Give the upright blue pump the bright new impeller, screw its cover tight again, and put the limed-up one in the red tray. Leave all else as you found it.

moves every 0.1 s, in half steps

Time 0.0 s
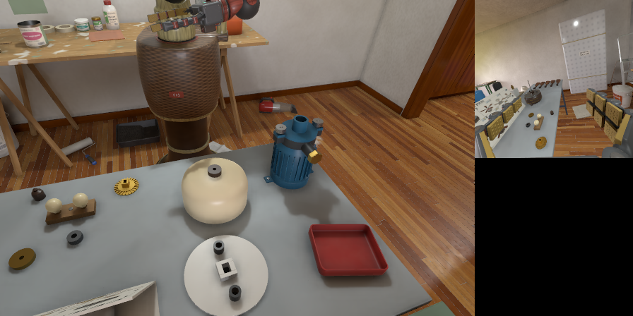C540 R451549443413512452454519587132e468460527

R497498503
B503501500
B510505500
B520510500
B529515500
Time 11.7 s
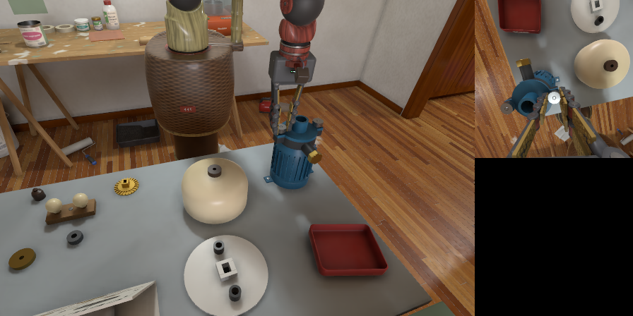C540 R535594397500600500401500488025e488472476

hold
R498496501500500500510
R495496503500504500508
R493496502500510500500
R493496502500536500500
R495496503500564500500
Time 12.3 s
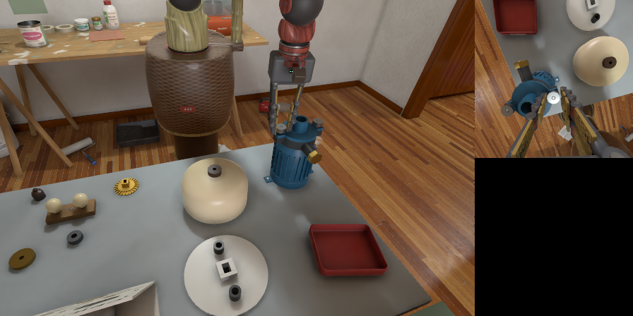C540 R535594397500600500400500493031e488472476

R498496501499590502500
R498496501499606502500
R499498504500616500500
R497496503500618500500
R497496503500618500500e504508493
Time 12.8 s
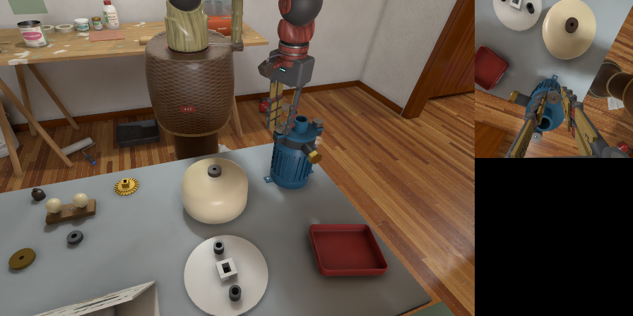C540 R534594397500600500431500572033e488471476

R498494501499616502500
R495496503499616502500
R495494503500618500500
R494498505500618500500
R494498505502618501500
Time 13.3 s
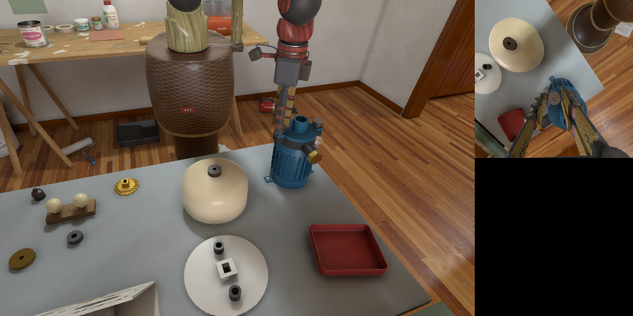C540 R534594398500600500538500593033e488471477

R499498504502616501500
R502496501500616500500
R501494496499618502500
R499494496500618500500
R497496497500616500500
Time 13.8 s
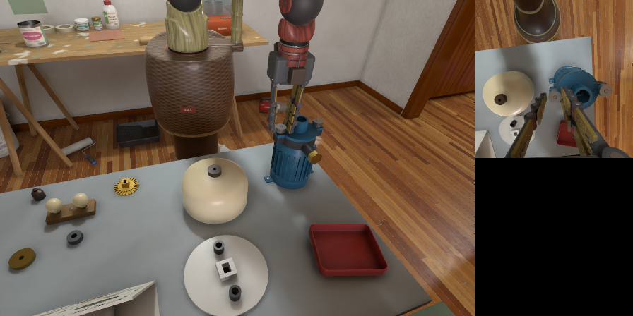C540 R534593397500600500599500514033e488471476

R496498501500616500500
R497498503499618502500
R500496506500618500500
R500496506500616500500
R498496506500616500500
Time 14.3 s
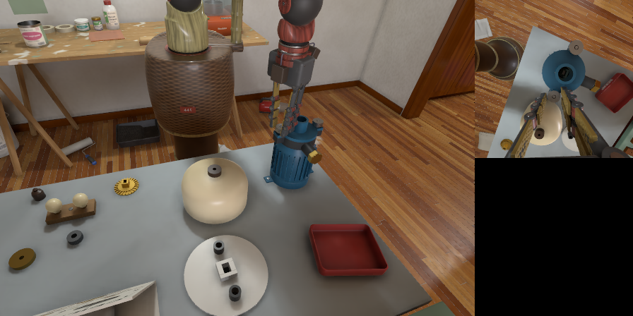C540 R534594397500600500562500422033e488470476

R499496504500618500500
R499496502500618500500
R499496502500618500500
R497498503500612500489
R498496501500588500500
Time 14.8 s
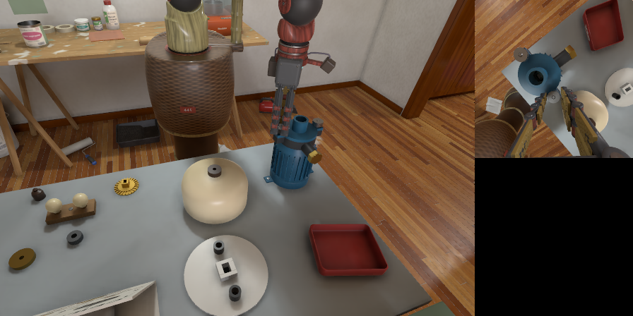C540 R534594397500600500465500406033e489469475

R498496501500554500500
R498496501500502500500
R497496503500454500500
R496496501500412500500
R496494501498386499500
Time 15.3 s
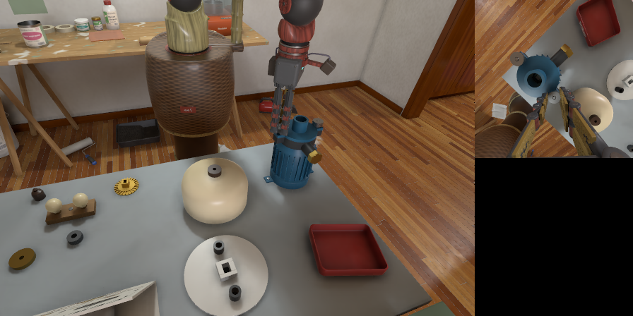C540 R535594398500600501473501404026e489469475

R496494501498374499500
R496494501498372499500
R496494501500372500500
R496494501498372499500
R496494501498372499500
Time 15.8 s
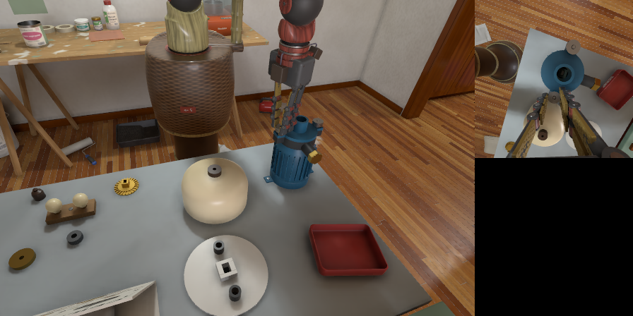C540 R535594398500600500574500432026e489469475

R496494501500372500500
R496494501500370500500
R496494501501370498500
R496494501501372498500
R495494503501372498500
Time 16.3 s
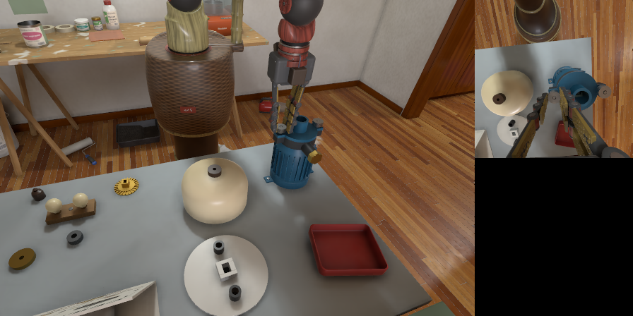C540 R535594397500600500596500526026e489468475

R495494503498372499500
R495494503498372499500
R495494503500372500500
R495494503500372500500
R495494503500372500500
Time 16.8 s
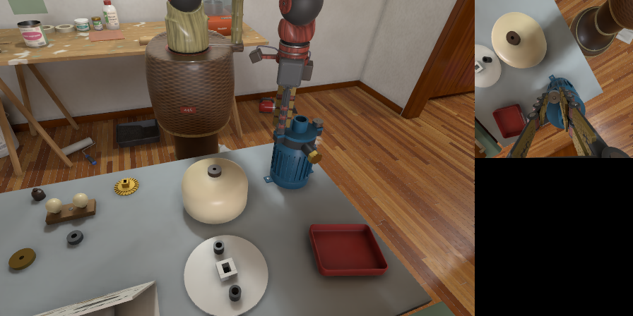C540 R535594397500600500508500600026e489468475

R495494503500370500500
R495494503498370499500
R493494502498372499500
R493494502498372499500
R493496502500374500510
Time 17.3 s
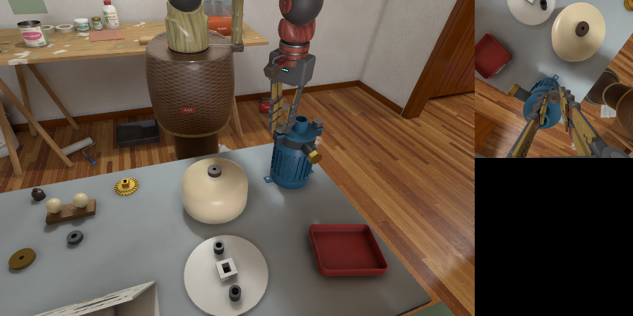C540 R535594397501600500414500551026e489467474

R493496502500388500507
R493496502498408499500
R493496502498444499500
hold
hold
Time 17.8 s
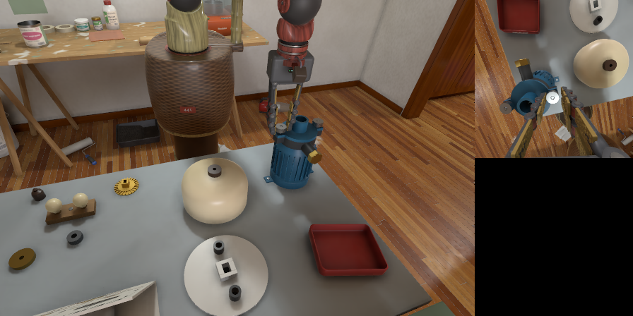C540 R534593397501600500401501488033e489467474

R499496502
hold
hold
hold
R498496501500548500500
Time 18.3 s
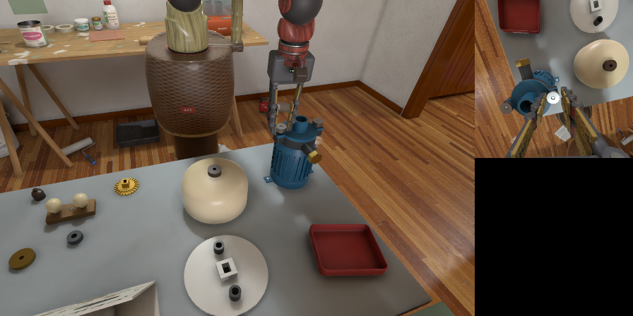C540 R534593397500600500400500490033e489467474

R498496501499596502500
R498496501499620502500
R499496504500624500500
R499496504500624500500
R498496501500624500500
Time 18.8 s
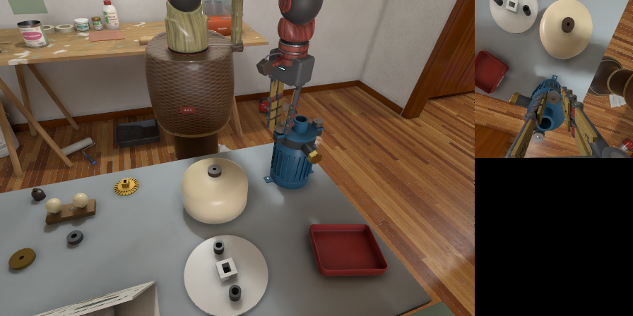C540 R534593397500600500435500576033e489467474

R498496501500624500500
R496496501500626500500
R495496503502624501500
R493496504502624501500
R494498505501624502500
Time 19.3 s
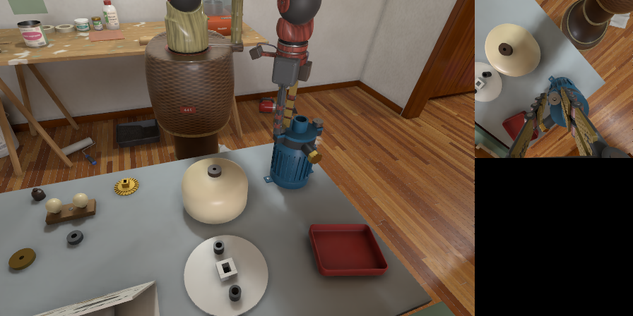C540 R534593398500600500549500587033e489466474

R499498504499624502500
R502498501499624502500
R501496496500624500500
R499496496500624500500
R497496497500626500500
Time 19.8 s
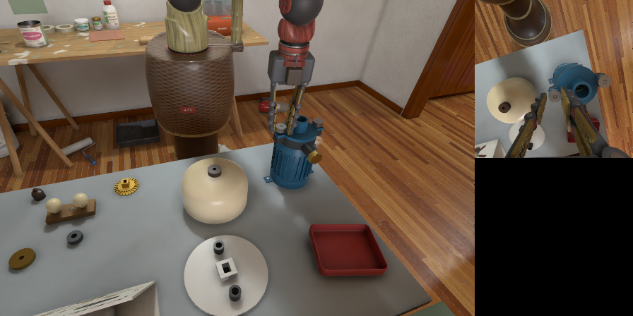C540 R534594397500600500600500496033e490466473

R497494503500626500500
R498494506500624500500
R500496506500624500500
R500498506500624500500
R499498504500624500500
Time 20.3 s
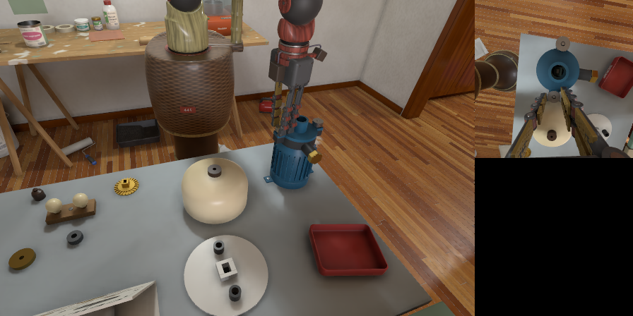C540 R534594397500600500541500409033e490466473

R497496503499624502500
R498494501501624502500
R499496504500620500489
R499496502500594500500
R497496503500558500500
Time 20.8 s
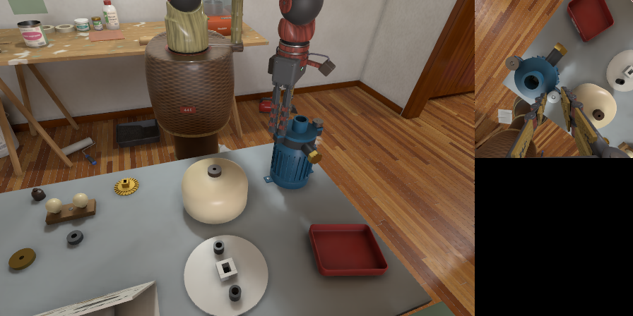C540 R534593397500600500452500412032e490466473

R498496501500506500500
R498496501498458499500
R498496499498416499500
R498496501501392498500
R498496501501384498500
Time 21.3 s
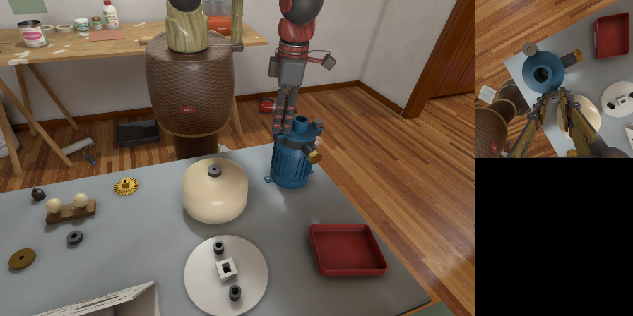C540 R534593397500600501502501400026e490466473

R498496501499382498500
R498496501498380499500
R497496503498380499500
R497496503500382500500
R497496503501382498500
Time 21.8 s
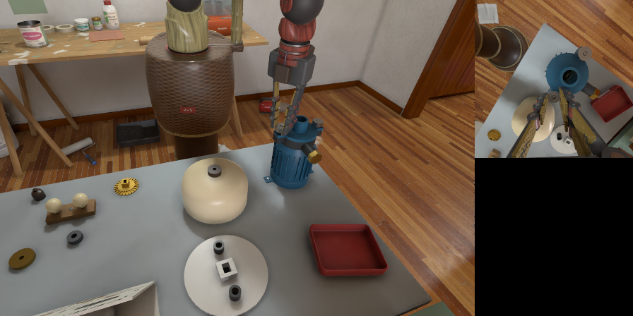C540 R535593397500600500588500452026e490465473

R497496503501382498500
R497496503501380498500
R494496505500380500500
R494496505500380500500
R494496505500382500500
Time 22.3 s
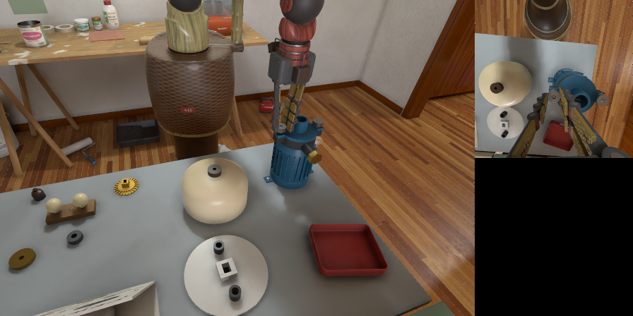C540 R535593397500600500584500554026e490465473

R494496505500382500500
R493496504500382500500
R493496504500380500500
R493496502500380500500
R493496502500380500500
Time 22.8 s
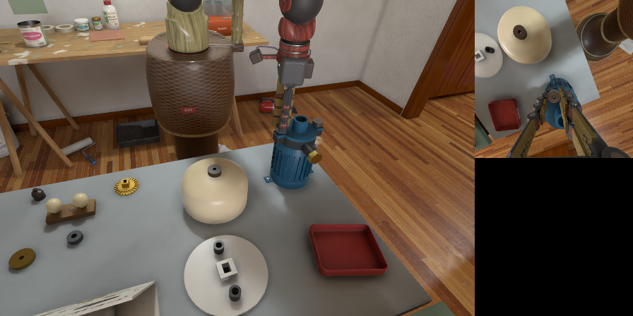C540 R535593397501600500495500600026e490464473

R493496502499382502500
R493496502499382502500
R492496500500382500500
R492496500498380499500
R494496500498380499500
